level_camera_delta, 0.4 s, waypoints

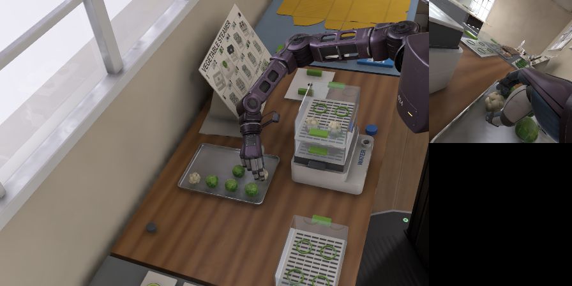R 8 1024 966, 12 94 -33, -16 -31 -94, 45, tips 13 11 104, 20 68 105, 5 68 105, -8 34 56, -18 33 50. Base. Camera 1057, -9 67 73, 99 13 0

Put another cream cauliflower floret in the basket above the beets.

R500504500500500500494t500505500i499495500m500495500r500500500l500500500 B500500500
